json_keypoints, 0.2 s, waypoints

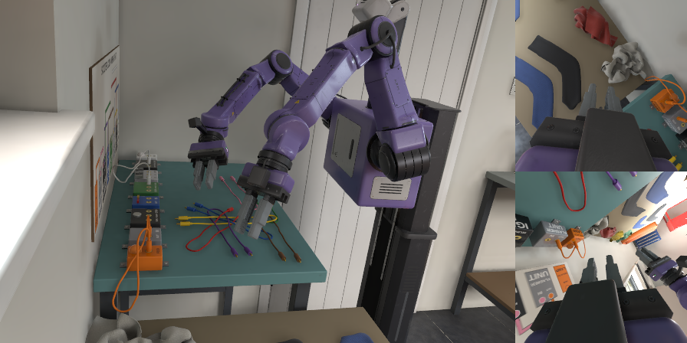R 544 165 980, 13 83 -53, -92 31 25, 20. L 466 445 993, 34 42 -84, 77 -64 -1, 20. Base. Camera 589 1173 1349, -17 -94 -31, -98 14 11
{"right": {"points": [527.7, 65.3, 1044.3, 562.1, 159.3, 975.1, 525.1, 171.6, 985.3]}, "left": {"points": [425.1, 394.8, 1093.9, 481.8, 432.5, 993.1, 450.8, 458.3, 993.3]}, "base": [0.0, 0.0, 0.000]}

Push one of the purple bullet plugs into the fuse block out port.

{"right": {"points": [480.3, 95.0, 1011.3, 479.7, 185.6, 930.0, 440.2, 177.6, 931.4]}, "left": {"points": [425.1, 394.7, 1094.0, 481.8, 432.4, 993.2, 450.8, 458.1, 993.5]}}
